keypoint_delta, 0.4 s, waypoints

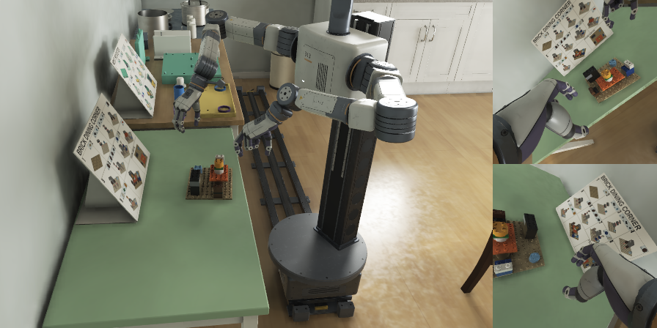R -195 765 1468, 0 100 0, -70 0 -72, 54, tips 15 12 124, 23 81 125, 6 81 126, -10 40 66, -21 39 60. L 42 715 1205, 0 100 0, 100 0 2, 68, tips 15 -5 125, 23 -88 126, 6 -89 125, -10 -40 66, -22 -39 59. Base. Camera 918, 1 53 85, 100 -3 0

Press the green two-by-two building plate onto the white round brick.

done
